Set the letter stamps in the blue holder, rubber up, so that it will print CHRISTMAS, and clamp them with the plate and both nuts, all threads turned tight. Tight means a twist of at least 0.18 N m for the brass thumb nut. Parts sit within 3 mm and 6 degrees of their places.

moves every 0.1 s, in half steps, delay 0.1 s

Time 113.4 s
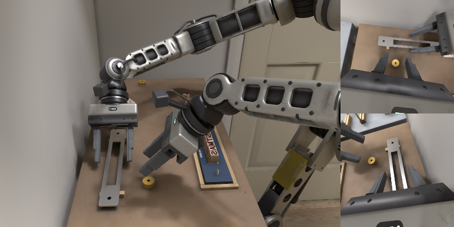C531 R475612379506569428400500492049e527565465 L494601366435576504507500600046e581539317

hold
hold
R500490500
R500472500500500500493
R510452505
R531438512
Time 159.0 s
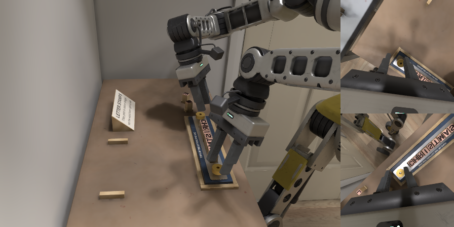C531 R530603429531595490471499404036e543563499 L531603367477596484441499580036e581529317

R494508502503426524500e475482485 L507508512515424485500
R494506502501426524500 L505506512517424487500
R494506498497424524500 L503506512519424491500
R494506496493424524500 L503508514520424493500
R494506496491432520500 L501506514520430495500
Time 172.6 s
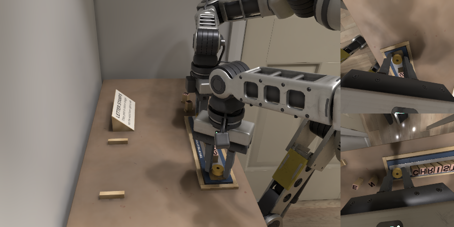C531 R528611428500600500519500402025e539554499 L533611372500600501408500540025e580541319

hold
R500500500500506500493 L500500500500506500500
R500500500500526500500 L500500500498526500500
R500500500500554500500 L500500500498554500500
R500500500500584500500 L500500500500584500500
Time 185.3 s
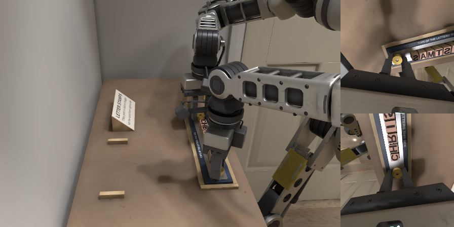C531 R528612428500600500401500513025e541559499 L533612372500600500567500574025e580539320

R500500500500616500500 L500500498500618500500
R500500500500616500500 L500500498500618500500
R500500500500618500500 L500500498500618500500
R500500500500618500500 L500500496500618500500
R500500500500618500500 L500500496500618500500
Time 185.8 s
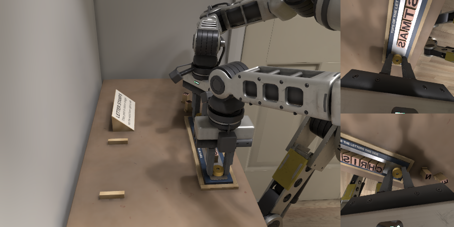C531 R528612428500600500465500594025e543563498 L533612372500600500597500475025e580539320

R500500500500618500500 L498500496500618500500
R500500500500618500500 L498500498500616500500
R500500498500616500500 L498500498498616500500
R500500498500608500500 L500500498498608502500
R500500498500580500500 L500500498500580502500
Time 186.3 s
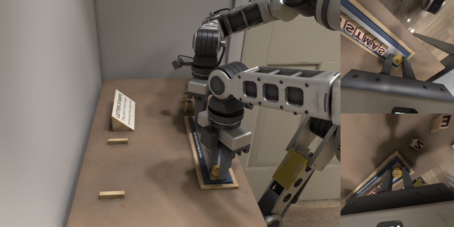C531 R528612428500600500557500582025e545568497 L533612372500600500534500406025e579538320

R500500498500550500500 L500500498500550500500
R500500498500524500500 L500500498500524500500
hold
hold
R500500498500498500510 L500500498500500500510
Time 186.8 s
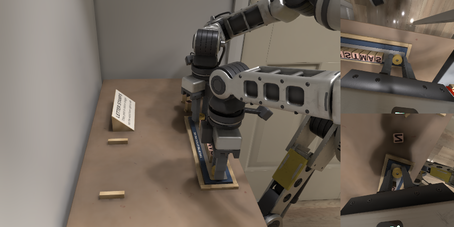C531 R528612428500600500581500559025e546569497 L533612372500600500502500400025e580538320

hold
R500500500
hold
R500500500500496500500 L500500502500494500500
R500500500500478500500 L500500502500476500500
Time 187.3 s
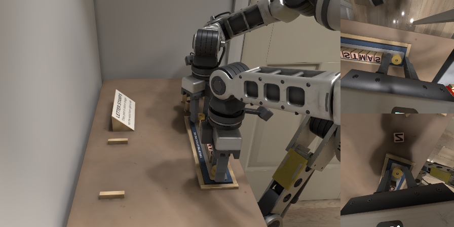C531 R528612428500600500580500560035e546569496 L533612372500600500502500400035e580538320

R500500500500454500500 L500500500500454500500
R500500500500422500500 L500500500500422500500e498492502
R500500500500398500500 L500500500500398500500
R500500500500386500500 L500500500500386500500
R500500500500382500500 L500500502502382500500
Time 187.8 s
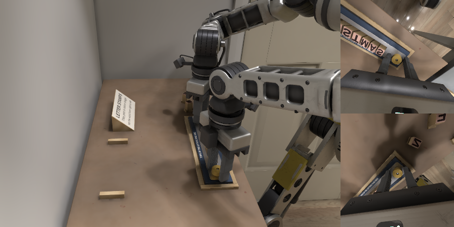C531 R528612428500600500528500596035e543565498 L533612372500600499562500422035e579537320

R500500500500382500500 L500500500500382500500
R500500500500384500500 L500500500500382500500
R500500502500384500500 L500500500500384500500
R500500500500382498500 L500500500500384500500
R500498500500382500500 L500500500500382500500
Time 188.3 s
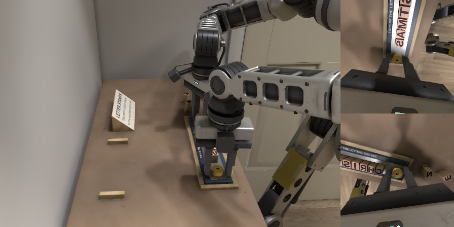C531 R528612428500600500428500569035e542561498 L533612372500600500598500519035e579538320

R500500500500382500500 L500500500500382500500
R500500500500382500500 L500500500500382500500
R498500500500382500500 L500500500500382500500
R500500500500382500500 L500500500500382500500
R500500500500382500500 L500500500500382500500
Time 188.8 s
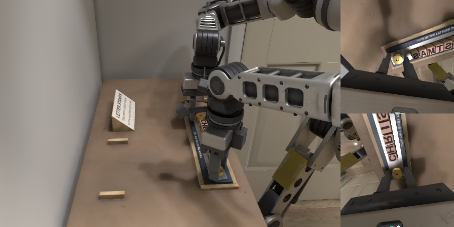C531 R528612428500600500409500458035e540558499 L533612372500600500518500598035e580539320

R500500500500384500500 L500500500500382500500
R500500500500384500500 L500500500498382500500
R500500500500384500500 L500500500498384500500
R500500500500390500500 L500500500500392500500
R500500500500414500500 L500500500500414500500
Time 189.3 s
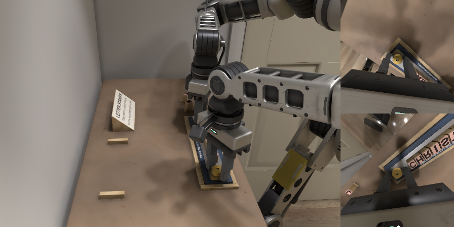C531 R528612428500600500493500400035e539555499 L533612372500600500422500563035e580541320

R500500500500442500481 L500500500500442500481
R500500500500472500500 L500500500500472500500
hold
hold
R500500500500506500500 L500500500500506500500
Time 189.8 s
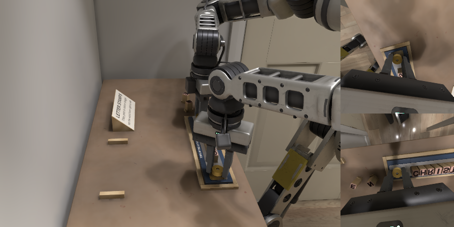C531 R528612428500600500520500402023e539554499 L533612372500600500408500540024e580541320

R500500500500526500500 L500500500500526500500
R500500500500552500500 L500500500500552500500
R500500500500584500500 L500500498500584500500
R500500500500606498500 L500500498500606500500
R500500498500616498500 L500500498500616500500
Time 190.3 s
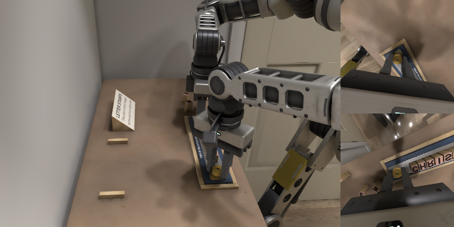C531 R528612428500600500472500404023e540556499 L533612372500600500437500578024e580540320

R500500498500618500500 L500500498500618500500
R500500498500618500500 L500500498500618500500
R500500498500616500500 L500500498500618500500
R500500498500616500500 L500500498500618500500
R500500498500618500500 L500500498500618500500
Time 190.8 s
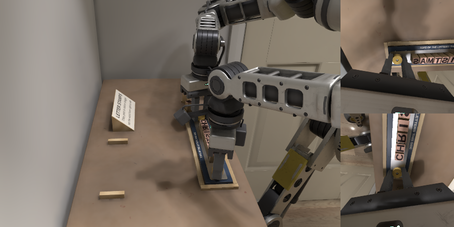C531 R528612428500600500400500490023e541559499 L533612372500600500550500587024e580540320

R500500498500618500500 L500500498500618500500
R500500498500618500500 L500500500500618500500e498490502
R498500498500618500500 L500500500500616500500
R498500498500618500500 L500500500500618500500
R500500498500618500500 L500500500500618500500
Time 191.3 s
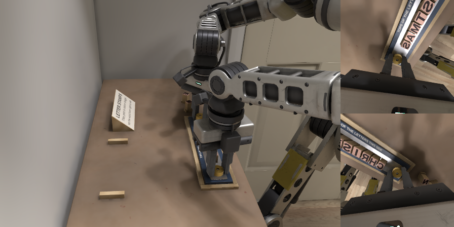C531 R528612428500600500437500577023e542562498 L533612372500600500600500508023e579538320

R500500498500618500500 L500500500500618500500
R498500498500618500500e504510496 L500500498500618500500
R498500498500616500500 L500500500500618500500
R498500500500610500500 L502500500500612498500
R498500500500596500500 L502500500500596498500
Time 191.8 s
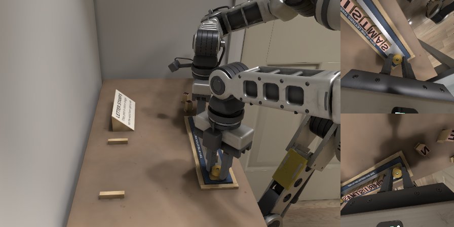C531 R528612428500600500537500593025e544566498 L533612372500600500555500416025e579538320

R500500498500560500500 L500500498500560500500
R500500498500528500500 L500500498500526500500
L500500498500508500500
hold
hold
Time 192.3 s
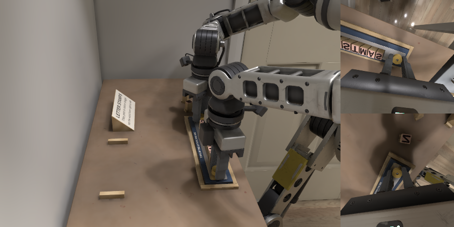C531 R528612428500600500569500573025e545567497 L533612372500600500520500402023e579538320

R498500500500520500500 L500500498498518500500
R498500500500542500500 L500500498498532500500
R500500498500556502500 L502500498500526500500
R500500498500558502500 L502500498500512500500
R498500498500542500500
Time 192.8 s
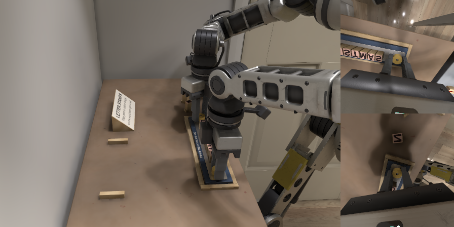C531 R528612428500600500590500544024e546569497 L533612372500600500505500400024e579538320

R498500500500524500500
hold
hold
R498500500500502500512 L500500498500502500512
hold
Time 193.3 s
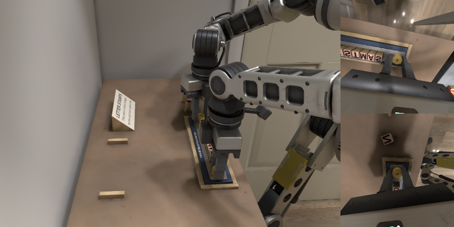C531 R528612428500600500593500536024e546570496 L533612372500600500505500400024e579538320

hold
hold
R500498500 L500498502
R502486500 L500486500
R500470500 L500470500
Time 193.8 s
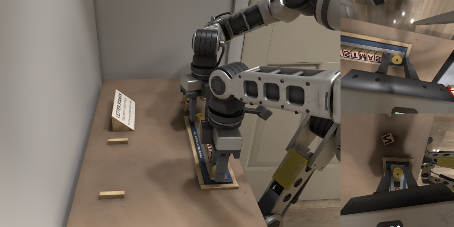C531 R528611428500600500594500535036e546569496 L533611372500600500504500400036e580537320

R500452500e480474501 L502450498
R500440500500500500524e470456502 L506436496500500500524
R500440500e472454502 L519422485
R500448500e478462501 L531416476
R500462500e484472501 L534420470
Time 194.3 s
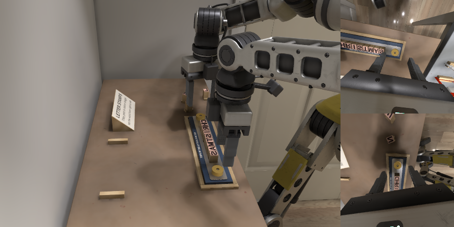C531 R528595428500600500594500535060e540560497 L537591368499600500504500400060e583527314

R500476500e490482501 L530434474
R500488500 L519460485
L508484494
R500500500
hold
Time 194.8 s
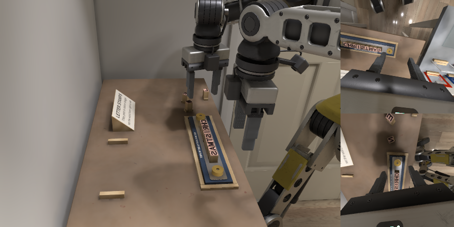C531 R528593428500600500594500535060e538558496 L541583365499600500504500400060e587522309

L500500500
hold
hold
hold
hold
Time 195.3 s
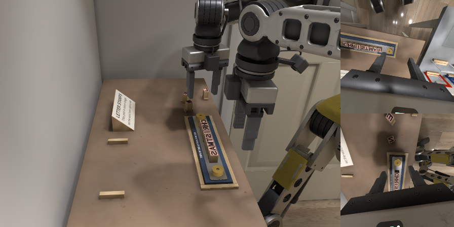C531 R528593428500600500594500535060e538558496 L541583365499600500504500400060e587522309

hold
hold
hold
hold
hold
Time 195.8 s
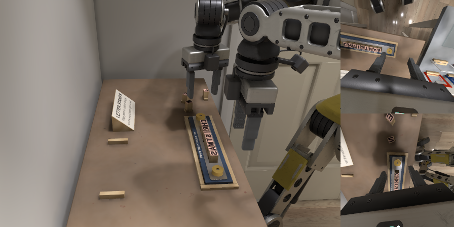C531 R528593428500600500594500535060e538558496 L541583365499600500504500400060e587522309

done
